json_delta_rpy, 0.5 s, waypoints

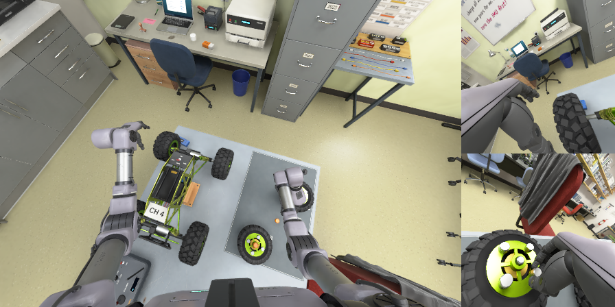R 287 -370 860, 0 0 -100, -90 -43 0, 14, tips 14 30 125, 21 58 125, 5 60 125, -12 43 55, -28 40 51. L 593 423 1073, 0 0 -100, -100 0 0, 96, tips 15 12 123, 26 -105 124, 5 -106 125, -16 -106 122, -40 -102 103. Base. Camera 216 -2 1773, 36 -1 -93, -4 -100 0

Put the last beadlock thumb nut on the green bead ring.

{"right": {"position": {"x": 0.0, "y": 2.8, "z": 1.9}, "rotation": {"roll": -0.1, "pitch": -0.2, "yaw": 59.1}, "grip": 0.31, "thumb": {"thumb_x": 0.7, "thumb_y": -6.8, "thumb_z": -0.8}, "index": {"index_x": 1.2, "index_y": 10.8, "index_z": -0.4}, "middle": {"middle_x": 0.0, "middle_y": 8.0, "middle_z": -0.7}, "ring": {"ring_x": 0.0, "ring_y": -1.1, "ring_z": 5.2}, "little": {"little_x": 0.0, "little_y": -1.1, "little_z": 4.2}}, "left": {"position": {"x": -0.3, "y": 0.7, "z": 0.2}}, "base": {"forward": 0.1, "left": -0.2, "turn_left": 0.0}}
